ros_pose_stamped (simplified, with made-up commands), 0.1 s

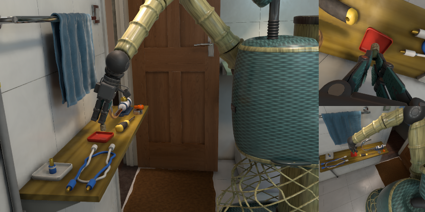R 751 73 91, 38 -6 -92, 16 99 0, 11. Base. Camera 573 1246 457, -5 -96 -27, -100 6 -4
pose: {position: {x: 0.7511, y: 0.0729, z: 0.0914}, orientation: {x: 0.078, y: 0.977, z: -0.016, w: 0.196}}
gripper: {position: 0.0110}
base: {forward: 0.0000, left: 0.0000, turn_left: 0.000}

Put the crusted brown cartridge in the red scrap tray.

pose: {position: {x: 0.7512, y: 0.0727, z: 0.0852}, orientation: {x: 0.078, y: 0.977, z: -0.016, w: 0.196}}
gripper: {position: 0.0000}
